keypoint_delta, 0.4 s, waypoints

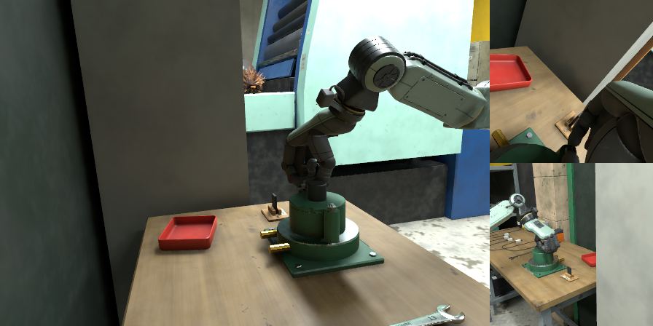R 109 195 633, -9 99 -5, -54 0 84, 2, tips 22 39 128, 25 69 131, 8 53 90, -13 48 80. Camera 1110, -1 21 98, 100 5 0

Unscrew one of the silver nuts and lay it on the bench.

R500499500497501504502501497t501506498i501495497m500500497r500500496
